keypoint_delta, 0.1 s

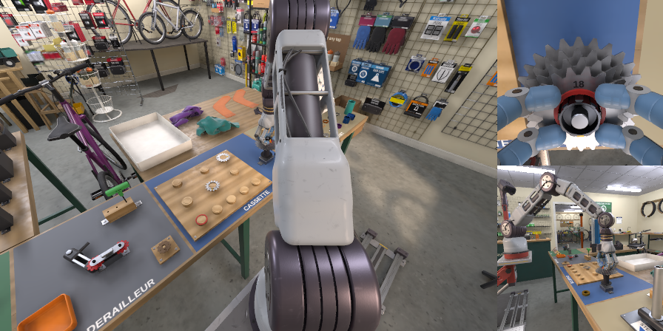R 89 525 760, 0 100 0, 73 0 69, 25, tips 18 -22 129, 18 19 130, -18 20 130, -18 -20 130. Base. Camera 631, 0 67 75, 100 0 0

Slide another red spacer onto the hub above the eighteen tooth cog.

R500501500504500503496500497t500501499i500499500m500499500r500501500
